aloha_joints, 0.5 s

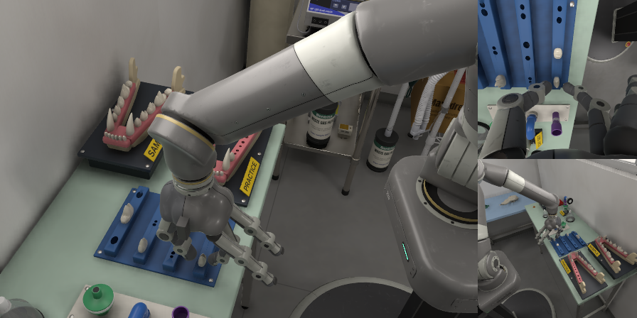R joints -54 31 -55 116 16 62 160, 508 78 57, -6 1 -100, -96 26 6, 20, tips 0 -23 176, 30 124 157, 0 21 178, -30 124 157. Torso joints 705. Base. Camera 480 554 746, -4 -72 -70, -100 1 5
[-0.947, 0.534, -0.952, 2.029, 0.272, 1.090, 2.786, 0.13, 0.000, -0.023, 0.176, 0.030, 0.124, 0.157, 0.000, 0.021, 0.178, -0.030, 0.124, 0.157, 0.705, 0.000, 0.000, 0.000]

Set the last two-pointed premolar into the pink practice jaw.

[-0.929, 0.550, -0.934, 2.037, 0.303, 1.066, 2.773, 0.12, 0.000, -0.022, 0.176, 0.030, 0.124, 0.158, 0.000, 0.019, 0.178, -0.030, 0.124, 0.157, 0.705, 0.000, 0.000, 0.000]
